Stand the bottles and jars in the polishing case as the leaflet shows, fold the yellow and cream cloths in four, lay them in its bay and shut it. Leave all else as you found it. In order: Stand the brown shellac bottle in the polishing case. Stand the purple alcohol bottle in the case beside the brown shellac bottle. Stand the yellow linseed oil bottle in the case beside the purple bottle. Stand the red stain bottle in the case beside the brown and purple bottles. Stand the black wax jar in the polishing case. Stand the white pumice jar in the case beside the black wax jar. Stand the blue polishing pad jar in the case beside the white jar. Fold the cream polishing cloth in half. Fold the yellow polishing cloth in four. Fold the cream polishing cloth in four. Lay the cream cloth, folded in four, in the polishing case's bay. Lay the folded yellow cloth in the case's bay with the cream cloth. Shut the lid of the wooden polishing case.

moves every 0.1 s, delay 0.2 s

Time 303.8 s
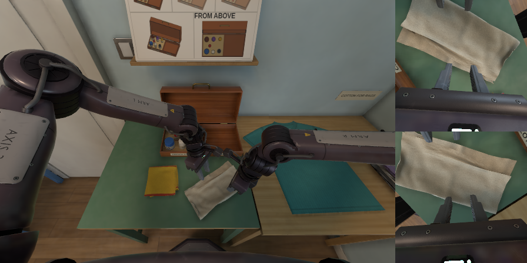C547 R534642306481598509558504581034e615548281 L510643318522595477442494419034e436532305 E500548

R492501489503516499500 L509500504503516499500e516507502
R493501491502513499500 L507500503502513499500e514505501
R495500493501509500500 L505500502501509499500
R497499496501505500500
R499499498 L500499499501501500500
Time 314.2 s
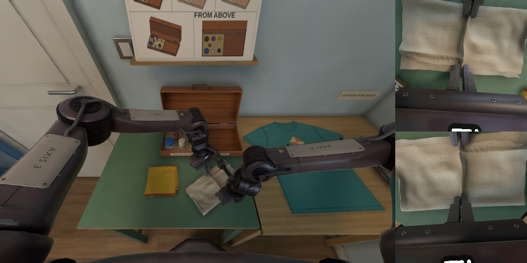C547 R527654303484597519578500563002e606556290 L512654324521594473422499437005e439555307 E500548

R500483498 L500483499
R500482499 L500482499
R499484499 L499483499
R499490499 L499489499
hold
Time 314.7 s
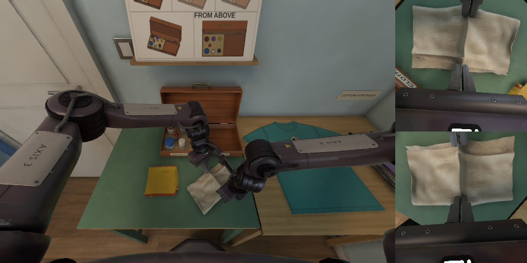C547 R528646303484597519578500563002e608552289 L512646323521594473422500437003e437552308 E500548

hold
hold
R499492500500499499500 L499492499501500500500
R499483500e498488502 L499483499501499501500
R499474500500498500500e502484498 L499474499502498501500
R501468501500496500500e505481494 L499468499502496501500
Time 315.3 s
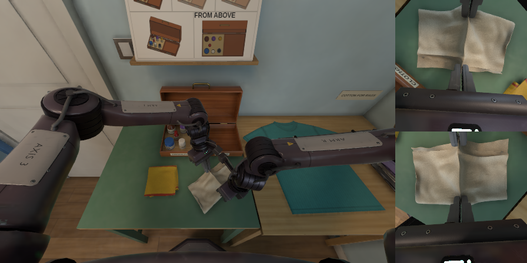C547 R527643303485597519577500563002e607550289 L512643323521594473422500437003e436550307 E500548

R505466504500493500500 L500465499502493502500
R508468506499491499500 L501468499502491502500e495484498
R510473510499488499500 L502474501502488502500e497486498
R512479513500485500500 L502480502501485502500
R513486514500484499500 L502485503501484502500
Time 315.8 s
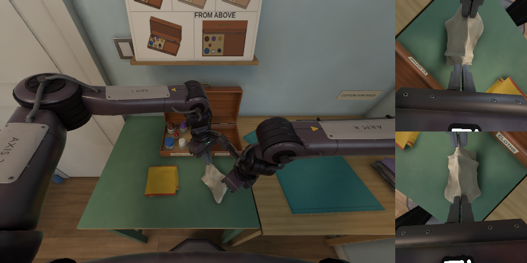C547 R530627305483597516571500571002e611541285 L513626324521596479429500429003e433541306 E500548

R512490515499485499500 L503489503501485502500
R510493516499485499500 L503493503501485502500
R509495517500485499500 L502496503502484501500
R508497518501484499500 L502497504502484501500
R507498518502484499500 L502497505502485501500
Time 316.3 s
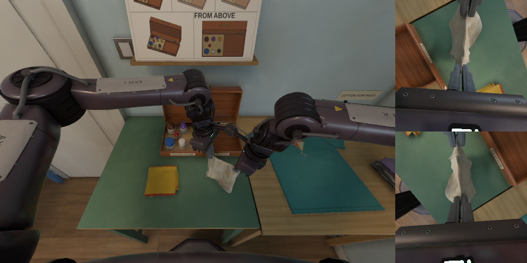C547 R536619313480598510547501588002e616538278 L514619326522597488453499412003e432539306 E500548

R507498519502485499500 L503498506502485501500
R507498521502485499500 L503498507502485501500
R505498522502485499500 L502498508502485501500e506493500
R504498521502485499500 L502498508503485501500e506488499
R503498517502488499500 L502499507503488500500e507494500
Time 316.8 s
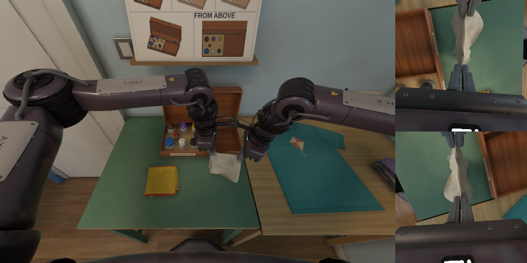C547 R541618325479598506519498598002e615538279 L516618329522598498481502402003e432540306 E500548

R501499512502491499500 L501499504502491500500e505500501
R500499506 Le503499500
L499499500
L499499499
hold
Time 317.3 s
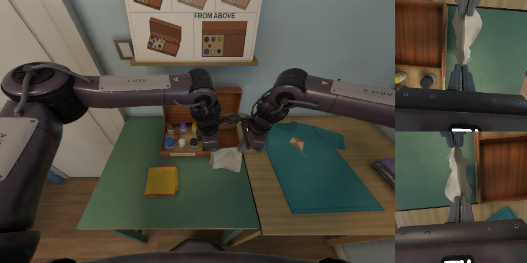C547 R543618333480598505500495600002e612536282 L518618333521598506500506400003e434536306 E500548

R499499499500500500500
hold
hold
hold
hold
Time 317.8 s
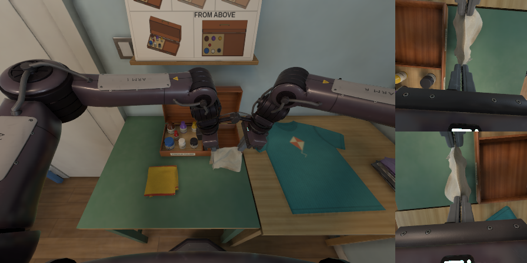C547 R543617333479598505500495600002e612536282 L518617333521598506500506400003e434536306 E500548

hold
hold
hold
hold
hold
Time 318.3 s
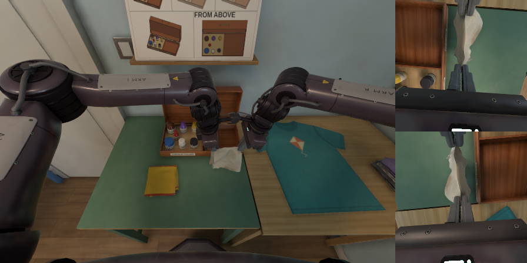C547 R543617333479598505500495600002e612536282 L518617333521598505500506400003e434536306 E500548

hold
hold
hold
hold
R499502506501500500500e496497504 L499502506501499500500
R499504514503500500500 L499504514503499500500
